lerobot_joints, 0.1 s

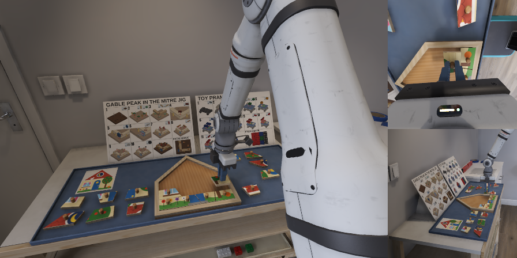R joints 3 34 119 0 27 82, 516 -25 75, 0 0 -100, -100 -8 0, 12. Torso joints 530. Camera 22 165 548, 87 -15 -47, -17 -98 -1
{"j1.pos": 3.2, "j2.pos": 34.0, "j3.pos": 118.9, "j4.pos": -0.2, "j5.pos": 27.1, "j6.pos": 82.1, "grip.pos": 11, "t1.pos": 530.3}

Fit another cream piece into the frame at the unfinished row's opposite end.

{"j1.pos": 3.3, "j2.pos": 34.8, "j3.pos": 118.9, "j4.pos": -0.2, "j5.pos": 26.4, "j6.pos": 82.0, "grip.pos": 0, "t1.pos": 530.2}
